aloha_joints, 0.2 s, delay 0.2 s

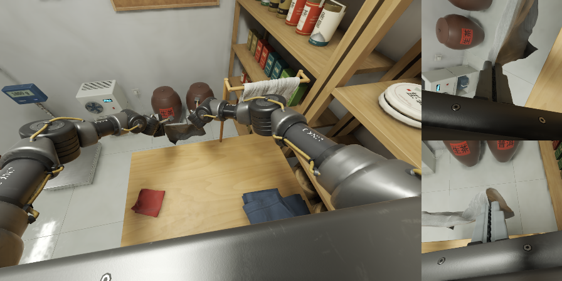R joints 71 0 -103 52 -33 -39 120, 735 -21 988, 70 4 -72, 12 -99 7, 2. L joints 71 20 -105 64 -26 -28 34, 731 167 962, 64 -11 -76, -77 -5 -64, 3. Torso joints 937. Base. Head -9 54. Camera 123 -11 1623, 58 -9 -81, -15 -99 0
[1.232, 0.347, -1.839, 1.117, -0.448, -0.485, 0.595, 0.02, 1.234, -0.001, -1.800, 0.913, -0.573, -0.674, 2.089, 0.02, 0.937, 0.000, 0.000, 0.000, -0.149, 0.949]

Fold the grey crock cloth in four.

[1.128, 0.283, -1.906, 0.965, -0.300, -0.437, 0.552, 0.03, 1.117, -0.028, -1.859, 0.781, -0.386, -0.597, 2.022, 0.02, 0.938, 0.000, 0.000, 0.000, -0.151, 0.949]
